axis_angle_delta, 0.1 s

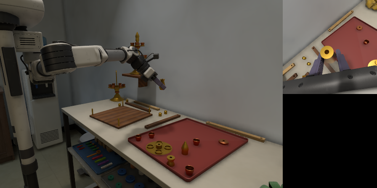R 708 -341 223, 60 -38 -70, -53 -85 0, 33. Base. Camera 58 -953 387, 63 75 -22, 77 -64 -1

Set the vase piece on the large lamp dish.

position: 0.1 6.6 1.8; rotation: -0.02 0.00 1.00 4.0; gripper: 2.1
base: 0.0 0.0 0.0
